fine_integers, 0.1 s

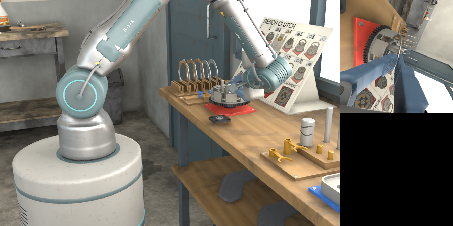R 538 11 89, 20 92 -34, 6 34 94, 0. Base. Camera -291 -1059 437, 46 83 -31, 87 -49 -3
53819,1077,8872,2516,24617,17239,35,0,0,0

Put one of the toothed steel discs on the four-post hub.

53796,912,8734,2516,24614,17236,11,-2,0,0
